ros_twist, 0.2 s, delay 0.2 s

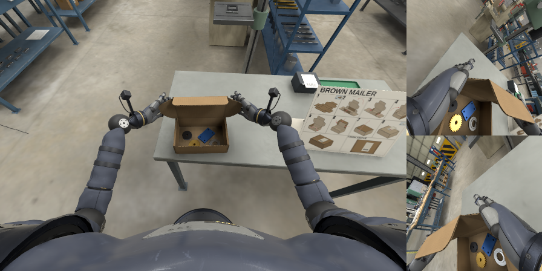R 569 -95 989, 11 97 -21, 91 -18 -38, 30, tips 56 104 75, 27 144 97, 4 153 102, -17 146 97, -39 123 85. L 563 120 987, 15 -96 -22, -89 -23 39, 28, tips 56 -104 74, 26 -140 101, 5 -153 103, -18 -145 97, -40 -123 86. Base. Head 0 59. Camera 119 0 1503, 52 0 -85, 0 -100 0

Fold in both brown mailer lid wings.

right_twist: {linear: {x: -0.023, y: 0.056, z: -0.003}, angular: {x: -0.02, y: 0.21, z: -0.42}}
right_gripper: {position: 0.029}
right_thumb: {thumb_x: 0.000, thumb_y: 0.000, thumb_z: 0.000}
right_index: {index_x: 0.000, index_y: 0.000, index_z: 0.000}
right_middle: {middle_x: 0.000, middle_y: 0.000, middle_z: 0.000}
right_ring: {ring_x: 0.000, ring_y: 0.000, ring_z: 0.000}
right_little: {little_x: 0.000, little_y: 0.000, little_z: 0.000}
left_twist: {linear: {x: -0.020, y: -0.059, z: -0.003}, angular: {x: 0.05, y: 0.21, z: 0.46}}
left_gripper: {position: 0.028}
left_thumb: {thumb_x: 0.000, thumb_y: 0.000, thumb_z: 0.000}
left_index: {index_x: 0.000, index_y: 0.000, index_z: 0.000}
left_middle: {middle_x: 0.000, middle_y: 0.000, middle_z: 0.000}
left_ring: {ring_x: 0.000, ring_y: 0.000, ring_z: 0.000}
left_little: {little_x: 0.000, little_y: 0.000, little_z: 0.000}
cmd_vel: {linear: {x: 0.000, y: 0.000}, angular: {z: 0.00}}
head: {pan: 0.00, tilt: 0.00}
